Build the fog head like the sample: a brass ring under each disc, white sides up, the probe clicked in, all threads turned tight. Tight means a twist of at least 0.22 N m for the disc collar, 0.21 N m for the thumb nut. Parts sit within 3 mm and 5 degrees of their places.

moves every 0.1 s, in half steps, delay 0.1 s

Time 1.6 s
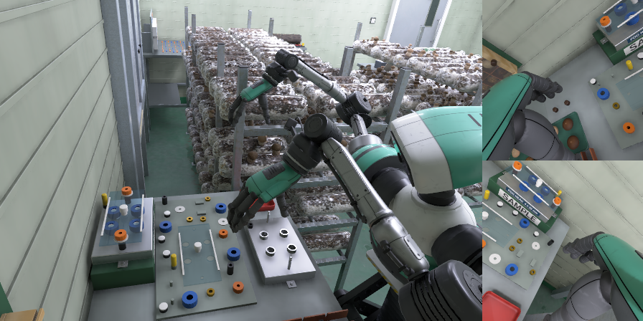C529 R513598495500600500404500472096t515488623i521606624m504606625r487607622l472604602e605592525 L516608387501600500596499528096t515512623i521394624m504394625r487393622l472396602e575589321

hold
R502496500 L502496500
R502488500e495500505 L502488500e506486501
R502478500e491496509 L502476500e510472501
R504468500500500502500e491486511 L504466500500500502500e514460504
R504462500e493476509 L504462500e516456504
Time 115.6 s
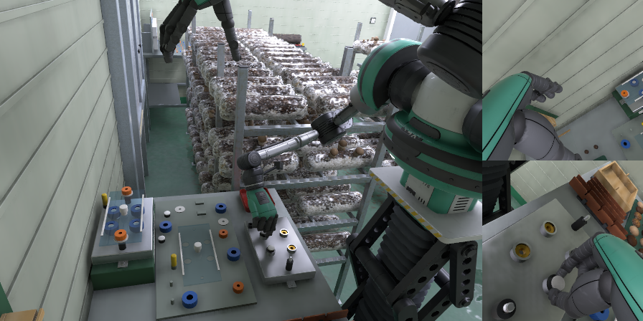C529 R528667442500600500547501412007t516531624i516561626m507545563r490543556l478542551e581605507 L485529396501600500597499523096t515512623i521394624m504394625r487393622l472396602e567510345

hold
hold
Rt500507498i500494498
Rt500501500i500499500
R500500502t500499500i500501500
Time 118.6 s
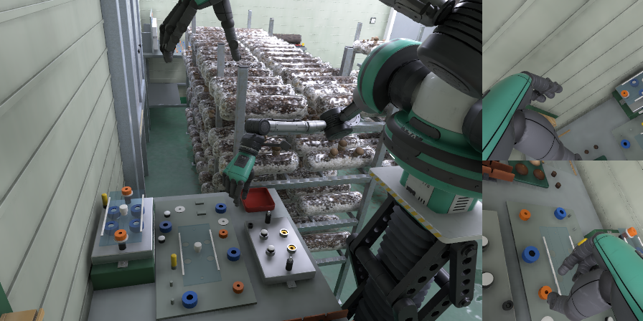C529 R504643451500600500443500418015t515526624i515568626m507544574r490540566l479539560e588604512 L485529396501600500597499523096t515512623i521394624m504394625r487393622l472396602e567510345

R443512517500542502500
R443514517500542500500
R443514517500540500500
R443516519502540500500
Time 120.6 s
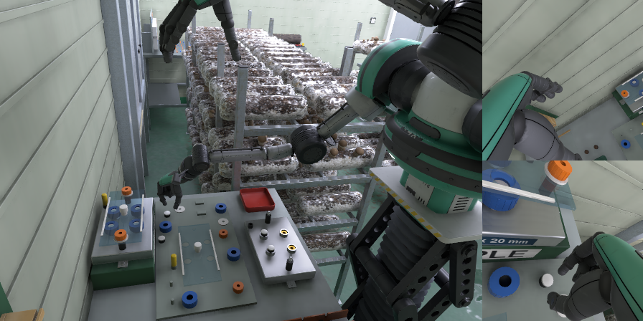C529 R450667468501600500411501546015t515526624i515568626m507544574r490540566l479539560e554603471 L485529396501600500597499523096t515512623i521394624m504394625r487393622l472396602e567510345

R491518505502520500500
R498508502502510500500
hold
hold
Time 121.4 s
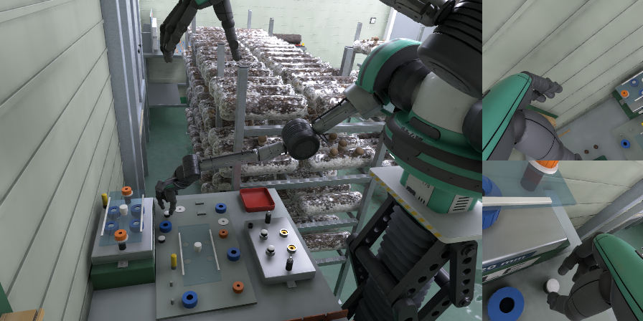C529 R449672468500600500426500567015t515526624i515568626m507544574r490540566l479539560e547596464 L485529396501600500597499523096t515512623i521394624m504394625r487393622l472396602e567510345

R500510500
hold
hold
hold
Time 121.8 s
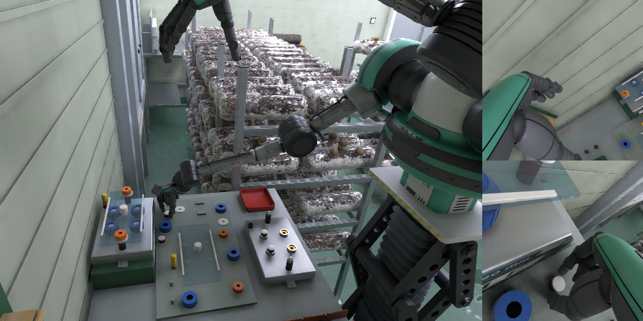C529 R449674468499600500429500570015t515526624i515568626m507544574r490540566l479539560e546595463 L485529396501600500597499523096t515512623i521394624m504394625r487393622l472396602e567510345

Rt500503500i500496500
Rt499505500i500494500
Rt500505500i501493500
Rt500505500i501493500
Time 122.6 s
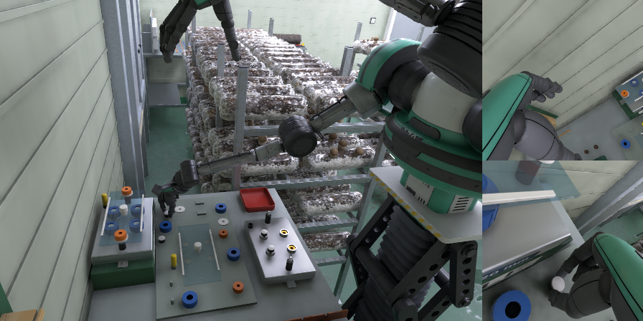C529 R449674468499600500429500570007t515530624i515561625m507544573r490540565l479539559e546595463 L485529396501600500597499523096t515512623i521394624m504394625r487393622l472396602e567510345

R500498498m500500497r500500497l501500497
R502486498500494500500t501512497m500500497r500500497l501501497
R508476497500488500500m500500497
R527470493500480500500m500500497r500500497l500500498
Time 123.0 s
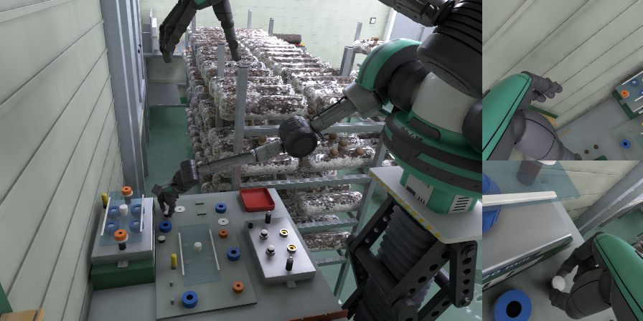C529 R449672468499600500427500568007t515531624i516561625m507544569r491540562l479540555e549598465 L485529396501600500597499523096t515512623i521394624m504394625r487393622l472396602e567510345

R550468484500472500500m500500497r500500497l500500498e573568545
R574470473500466500500e590568554
R591474465500460500500t502511497m500500497r499501498l500501498
R599478462500458498500
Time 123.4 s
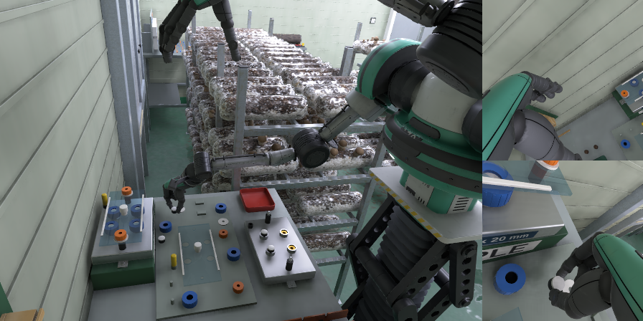C529 R460666464499600500415499552007t515531624i516561625m507544566r491540559l479540553e567612475 L485529396501600500597499523096t515512623i521394624m504394625r487393622l472396602e567510345

R601482462500458498500
R602486460500458500500m500501498r500501499l500501499
R602488460500458500500
R602488460500458498500
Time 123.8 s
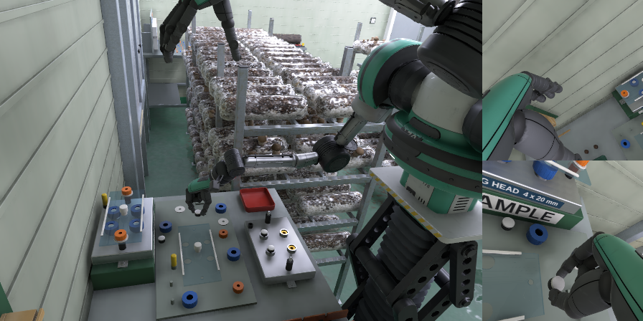C529 R483662455499600501402499521007t515531624i516561625m507545563r490541557l478541551e586617485 L485529396501600500597499523096t515512623i521394624m504394625r487393622l472396602e567510345

R602490460500458498500r500501499
R601492462500458498500
R601494462500458498500e559482558
R602496460500458498500e553476557
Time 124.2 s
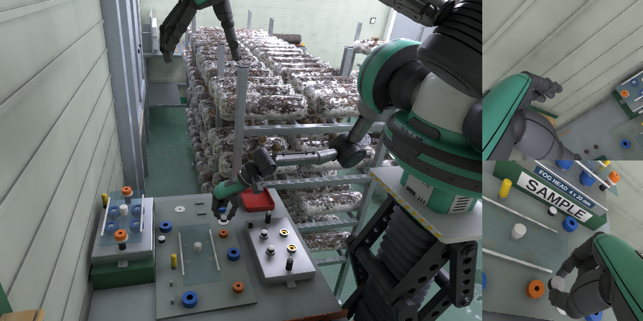C529 R504660447499600501400499491007t515531624i516561625m507545563r490542556l478541551e600616496 L485529396501600500597499523096t515512623i521394624m504394625r487393622l472396602e567510345

R602498460500460498500
R601498462498460500500
R599500462498458500500
R599502462500458498500
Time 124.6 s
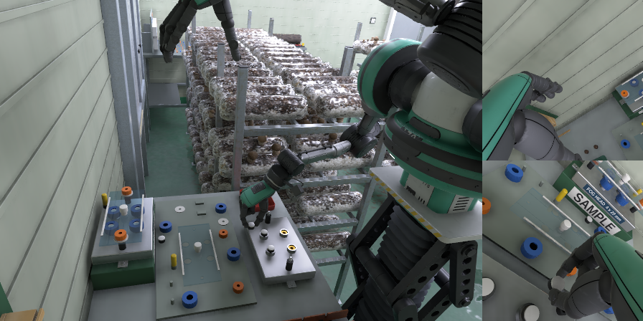C529 R523659440499600501406499466007t515531624i516561625m507545563r490542556l478541551e610610506 L485529396501600500597499523096t515512623i521394624m504394625r487393622l472396602e567510345

R598504462500460498500
R587508467500464498500
R572512473500466500500
R551516480500474500500
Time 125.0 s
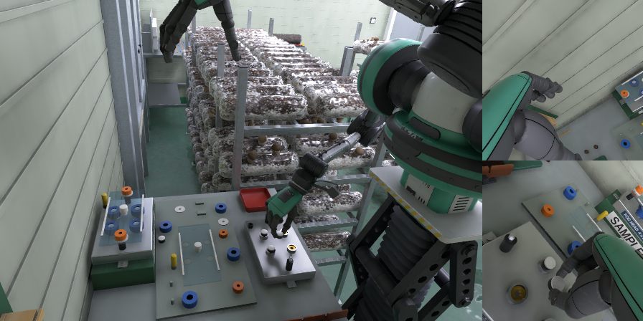C529 R544661432499600501421500439007t515531624i516561625m507545563r490542556l478541551e615604513 L485529396501600500597499523096t515512623i521394624m504394625r487393622l472396602e567510345

R534518488498482500500
R517512494498490498500
hold
hold
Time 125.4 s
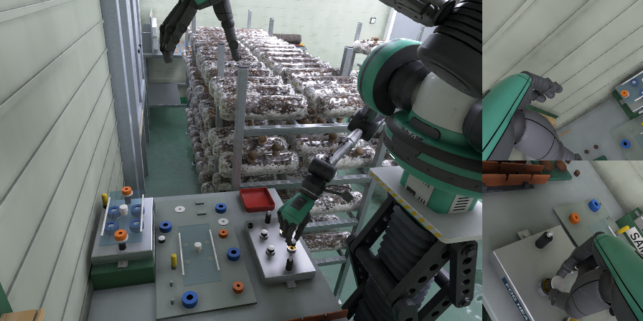C529 R548663430500600500427500432007t515531624i516561625m507545563r490542556l478541551e614602515 L485529396501600500597499523096t515512623i521394624m504394625r487393622l472396602e567510345

hold
R500502500
R500504500
R500506500
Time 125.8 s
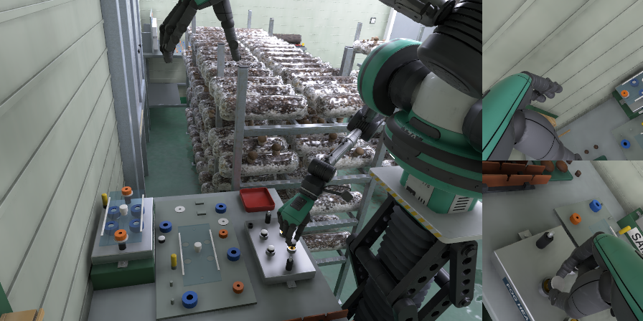C529 R548664430500600500427500432007t515531624i516561625m507545563r490542556l478541551e614602515 L485529396501600500597499523096t515512623i521394624m504394625r487393622l472396602e567510345

R500508500
R500508500
R500506500
R500506500
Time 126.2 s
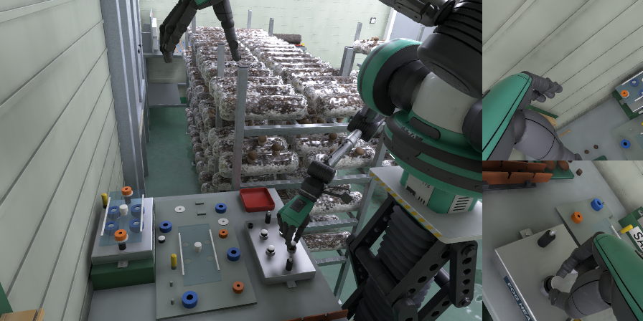C529 R548665430500600500427500432007t515531624i516561625m507545563r490542556l478541551e614603514 L485529396501600500597499523096t515512623i521394624m504394625r487393622l472396602e567510345

R500506500
R500504500
R500504500
R500504500
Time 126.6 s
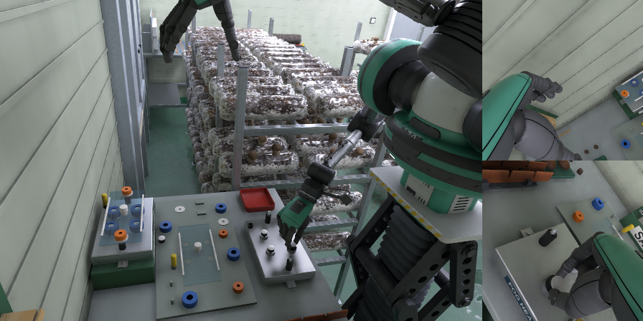C529 R548667430500600500427500432007t515531624i516561625m507545563r490542556l478541551e614603514 L485529396501600500597499523096t515512623i521394624m504394625r487393622l472396602e567510345

R500504500
hold
R500504500
R500506500
hold
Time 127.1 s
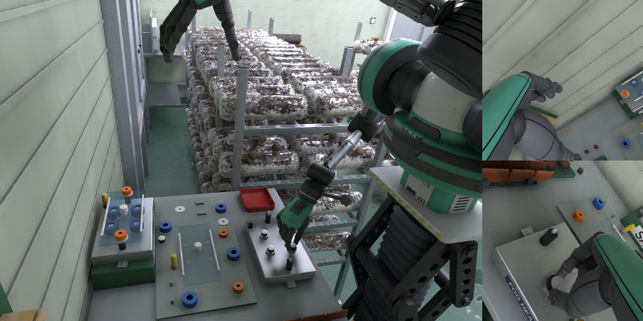C529 R548667430500600500427500432007t515531624i516561625m507545563r490542556l478541551e614603514 L486529396501600500597499523096t515512623i521394624m504394625r487393622l472396602e567510345

R500500500
hold
hold
hold
hold
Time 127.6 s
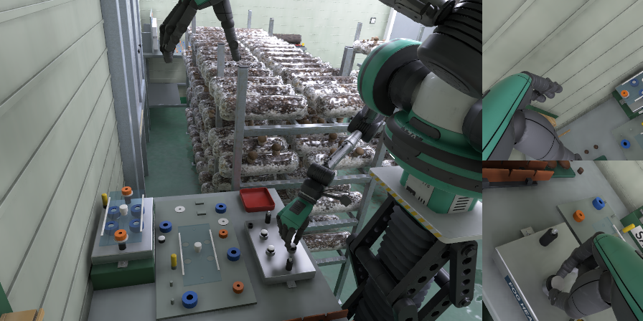C529 R548667430500600500427500432007t515531624i516561625m507545563r490542556l478541551e614603514 L485529396501600500597499523096t515512623i521394624m504394625r487393622l472396602e567510345

hold
Ri501491498r500501499
Rt501505499i501496499
R502500500t500499500i500500499r500499500
Ri500501500r500499500
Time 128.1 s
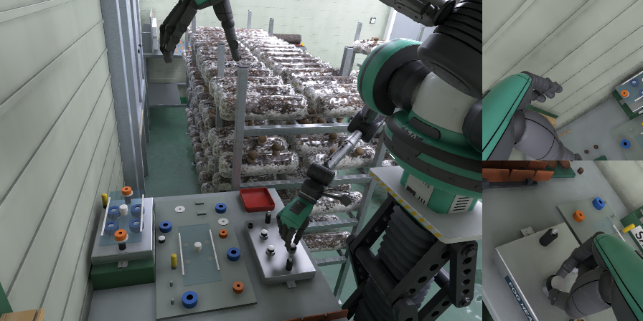C529 R548667430500600500427500432008t515531624i516562625m507545563r490543556l478541551e614603514 L485529396501600500597499523096t515512623i521394624m504394625r487393622l472396602e567510345

R500500500t500498500i500501500
Rt500498500i500502500
Rt500497500i500502500
Ri500502500
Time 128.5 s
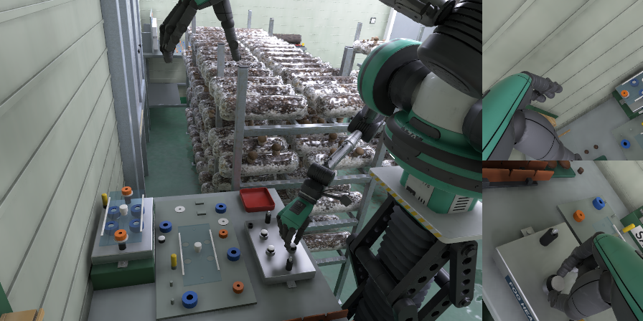C529 R548667430500600500427500432013t515527624i516565625m507545563r490542556l478541551e614603514 L485529396501600500597499523096t515512623i521394624m504394625r487393622l472396602e567510345

Ri500502500m500499505r500498503l500500503
R498492500500506500500m500498507r500499506l500499503
R496480501500514500500m499498507r500499504l501498506
R484468502500524500500i499501500r500500503l500498504
R469462502500534500500m500499503r500501504l500500503
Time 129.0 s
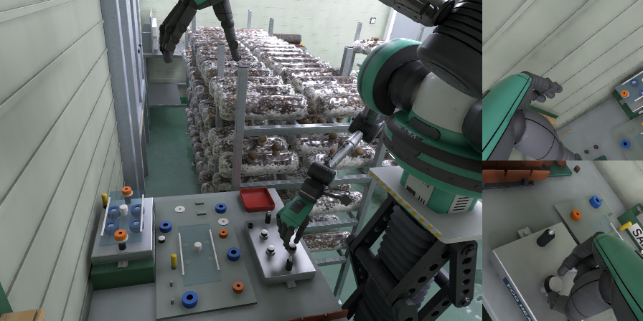C529 R547664430500600500422500437013t515526624i516567625m506543570r490540561l479540556e617604511 L485529396501600500597499523096t515512623i521394624m504394625r487393622l472396602e567510345

R449460504500540500500m500500502l500500502
R435458504500542500500m500500502
R425458507502540500500m500501502r500500502
R423460506502540500500l500500501
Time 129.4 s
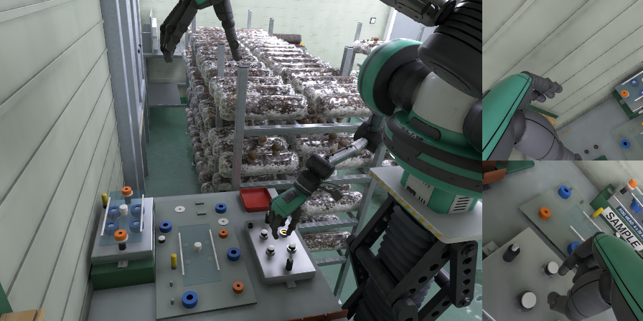C529 R534655431500600500406500465014t515526624i515567625m506543572r490541565l479539558e617612500 L485529396501600500597499523096t515512623i521394624m504394625r487393622l472396602e567510345

R421462506500540500500m500501502r500499501
R423462506500542500500
R423464506500542500500
R421466506502540500500
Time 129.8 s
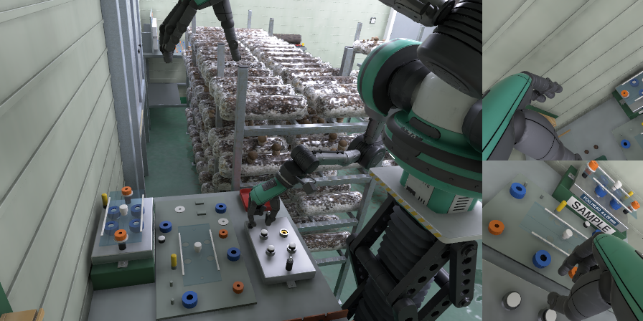C529 R520648432501600500400501490014t515526624i515567625m507543574r490540566l478539559e607619485 L485529396501600500597499523096t515512623i521394624m504394625r487393622l472396602e567510345

R421466506502540500500e424510450
R421466506500540502500e414500465
R421468506500540502500e408492474
R421470506500540500500e402484480
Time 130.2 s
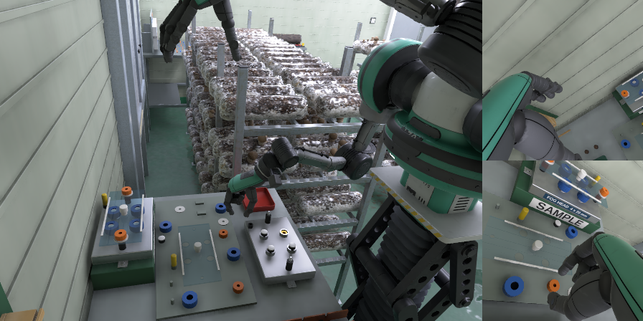C529 R501641434500600500403500523014t515526624i515567625m506543574r490540566l478539559e590620477 L485529396501600500597499523096t515512623i521394624m504394625r487393622l472396602e567510345

R421468506500540500500e400474481
R419468506500540500500e406468474
R419470506500542500500e409462470
R419472506500542500500e413456469
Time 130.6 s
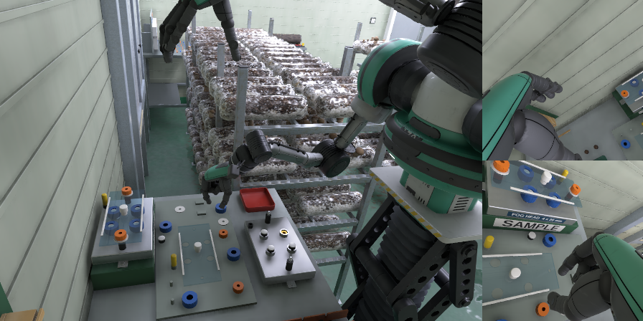C529 R486635435501600500412500547014t515526624i515567625m506543574r490540566l478539559e570613472 L485529396501600500597499523096t515512623i521394624m504394625r487393622l472396602e567510345

R419472506500540500500e415450469
R419470506500540500500e422444460
R418472508500540500500e430440451
R419472506500540502500
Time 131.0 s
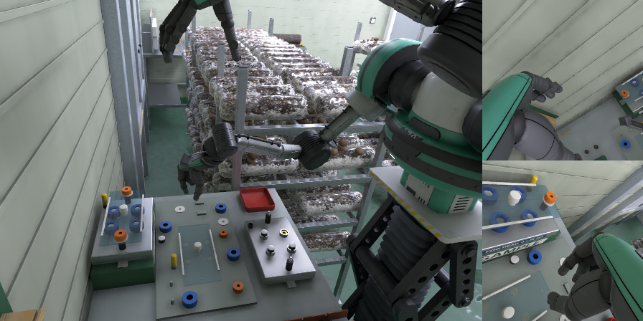C529 R467628437501600500432501574014t515526624i515567625m506543574r490540566l478539559e553602463 L485529396501600500597499523096t515512623i521394624m504394625r487393622l472396602e567510345

R425476507500540502500
R435482504500542500500
R449490504500542500500
R463496503500540502500
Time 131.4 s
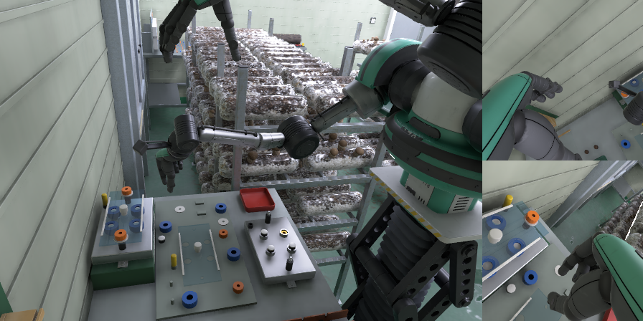C529 R453625438501600500457501590014t515526624i515567625m506543574r490540566l478539559e541584451 L485529396501600500597499523096t515512623i521394624m504394625r487393622l472396602e567510345

R480500501500528502500
hold
hold
hold
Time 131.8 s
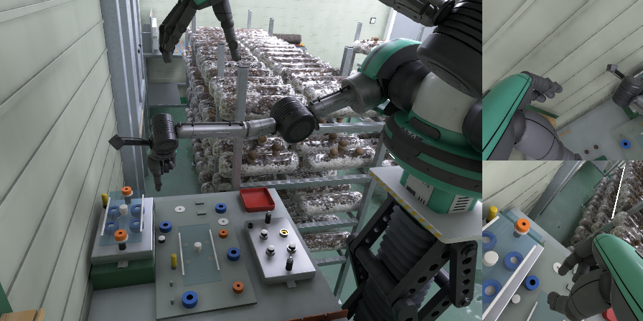C529 R450625438500600500469500595014t515526624i515567625m506543574r490540566l478539559e538576447 L485529396501600500597499523096t515512623i521394624m504394625r487393622l472396602e567510345

hold
hold
R500504500 L500504500
R500512500e498510498 L500512500e500514500
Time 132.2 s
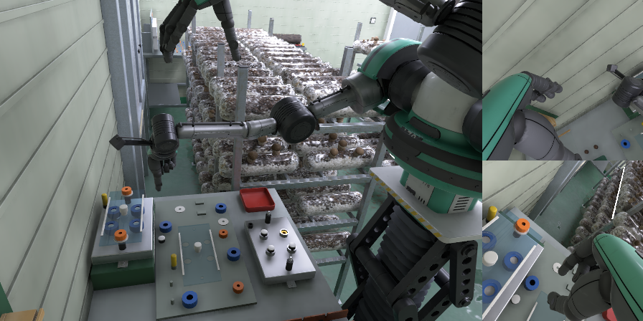C529 R450625438500600500469500595014t515526624i515567625m506543574r490540566l478539559e538576447 L485529396501600500597499523096t515512623i521394624m504394625r487393622l472396602e567510345

R500524500e498526498 L500524500e500526500
R502538500e500542496 L500538500e500540500
R500548500e500546496 L500546498e499544496
R500548500e499544496 L500548498e499544496
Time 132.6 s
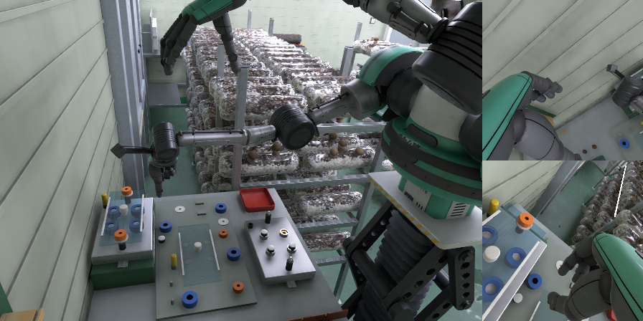C529 R451632438500600500469500595014t515526624i515567625m506543574r490540566l478539559e538583446 L485537396501600500597499523096t515512623i521394624m504394625r487393622l472396602e567517344

R500542500e498544498 L500542498e498540498
R500534500500500500500e498544500 L500534500e498538500
R502538500e498546500 L500536500e498538500
R502538500e498548500 L500538500e496540500
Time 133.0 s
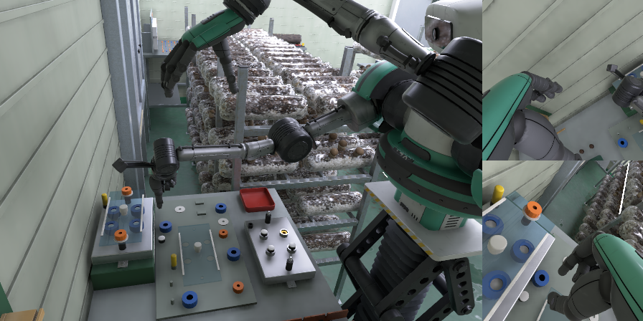C529 R451641438500600500469500595014t515526624i515567625m506543574r490540566l478539559e538593446 L485546396501600500597499523096t515512623i521394624m504394625r487393622l472396602e566526343

R500536500e498548500 L500536500e496538500
R500536500e498548500 L500536500e496538500
R500538500e498548500 L500536500e496538498
R500536500e498548500 L500536500e496538498
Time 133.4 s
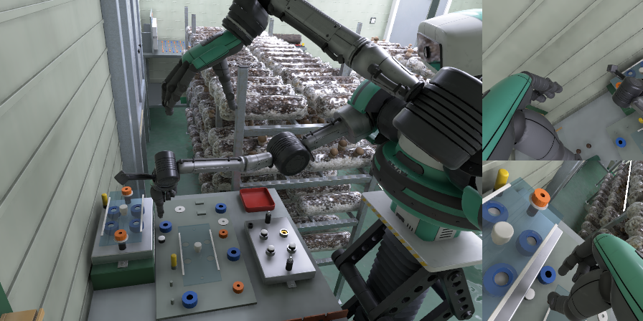C529 R450651438500600500469500595014t515526624i515567625m506543574r490540566l478539559e538603446 L485555396501600500597499523096t515512623i521394624m504394625r487393622l472396602e565534342

R502536500e498550500 L500536500e496538498
R502534500e498550500 L500536500e494538497
R500538502e496548500 L500536500e494538497
R500536502e496548500 L502536500500500498500e494538497
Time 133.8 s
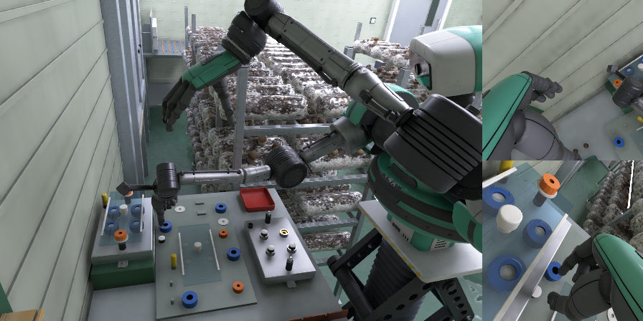C529 R451657438500600500469500595014t515526624i515567625m506543574r490540566l478539559e538613446 L485561396501600500597499523096t515512623i521394624m504394625r487393622l472396602e564542341

R500534500e496550500 L502536500e494538497
R500534500e496552498 L500536500e495538495
R500538500e496554498 L500538500e495540493
R502538500e498556498 L502536500e493540493
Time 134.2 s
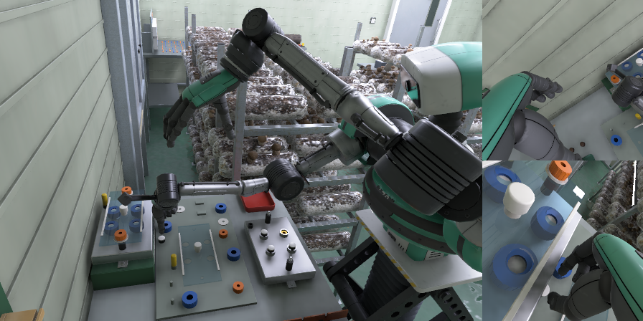C529 R450665438500600500469500595014t515526624i515567625m506543574r490540566l478539559e537624446 L485569396501600500597499523096t515512623i521394624m504394625r487393622l472396602e563550341

R502532500e498554498 L502530500e493538495
R500520500e497550496 L502520500500500502500e494532497
R500506500e497530496 L504508500
L504500500
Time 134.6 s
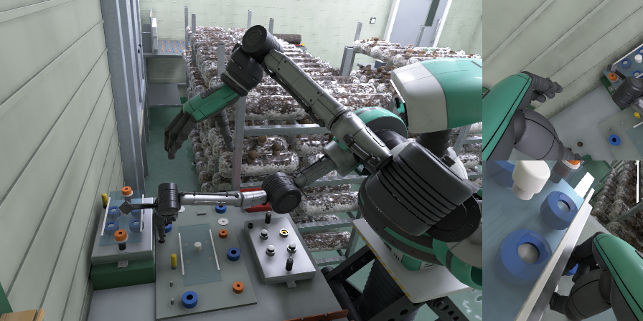C529 R450670438501600500469500595014t515526624i515567625m506543574r490540566l478539559e537634446 L485574396501600500597499523096t515512623i521394624m504394625r487393622l472396602e561556340

hold
hold
hold
R500490500
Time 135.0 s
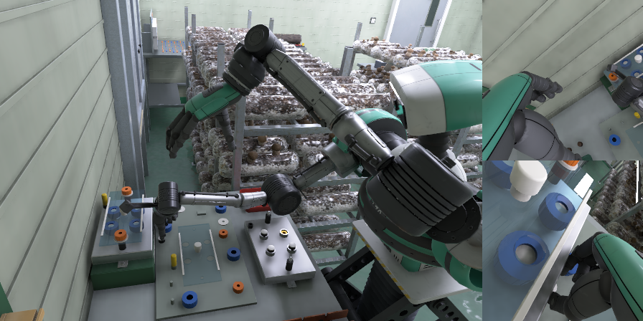C529 R451669438500600500469500595014t515526624i515567625m506543574r490540566l478539559e537634446 L486573396500600500597500523096t515512623i521394624m504394625r487393622l472396602e562556340

R500474500500502500500e491490511
R500454500e486484512
R499444506
R489440523500502500500
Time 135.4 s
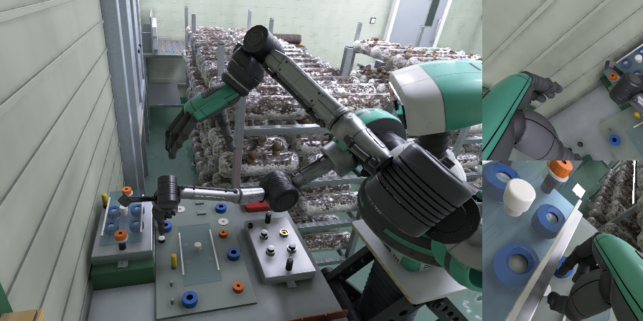C529 R450661438500600500470500595014t515526624i515567625m506543574r490540566l478539559e535631447 L485574396501600500597499523096t515512623i521394624m504394625r487393622l472396602e562556340

R474450547
R461474568500502500500
R458504575500502500500
R461532574500504500500
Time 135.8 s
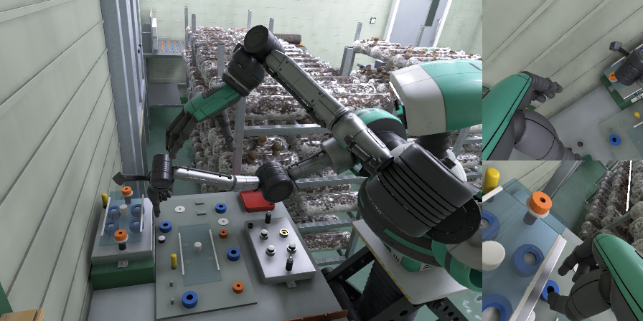C529 R443656453500600500472500596014t515526624i515567625m506543574r490540566l478539559e531625452 L485574396501600500597499523096t515512623i521394624m504394625r487393622l472396602e562556340

R466554560
R473566539
R475572519500500502500i499508502
R477586509i498516504
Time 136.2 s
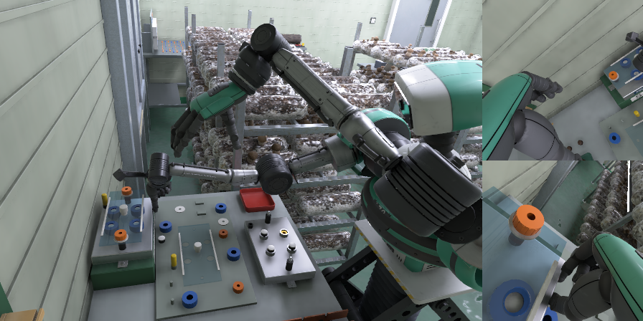C529 R441665460499600501475499597014t514526624i515565625m506544574r490540566l478539559e530623455 L488573396500600500597500523096t515512623i521394624m504394625r487393622l472396602e562556340

R475570503i499512502
R483540494
R490506501500500498500t504503500 B500500500
hold
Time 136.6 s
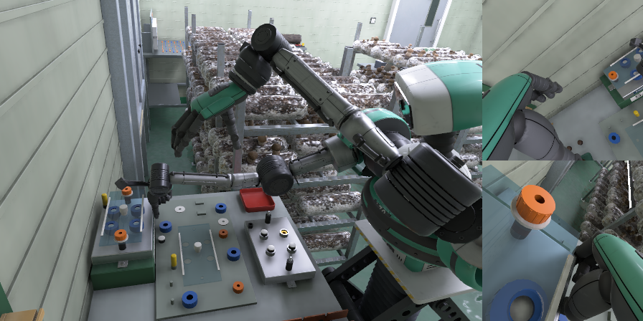C529 R441668461499600502477497597016t513526624i514570626m506544574r490540566l478539559e530625455 L487573396500600500597500523096t515512623i521394624m504394625r487393622l472396602e562556340

Rt503502500
Ri501503501
Rt505502501i501502501
R490500499t505501500i501502500
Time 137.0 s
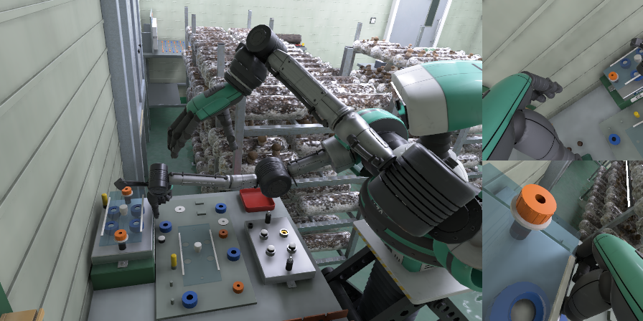C529 R441668461499600502477498597016t513526624i514570626m506544574r490540566l478539559e530625455 L487573396500600500597500522096t515512623i521394624m504394625r487393622l472396602e561556340

R498500502t505499500i501503500
R513496506i502503500
R519486506t504499500
R514472502t501499500i501500500
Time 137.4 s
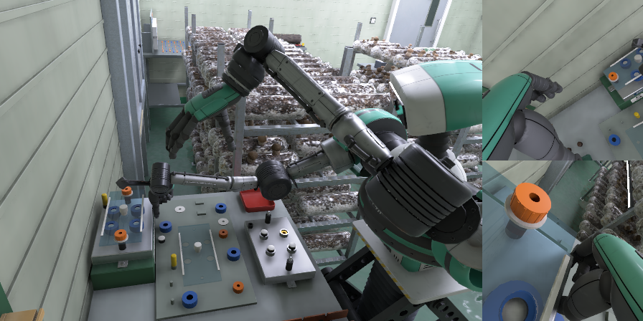C529 R443667462499600502476498597018t518525624i516573626m506544574r490540566l478539559e532630457 L485574396501600500597499522096t515512623i521394624m504394625r487393622l472396602e561556340

R507452493498500498500t498499500i499497499
R506436485t497499500
R511438459
R517448428
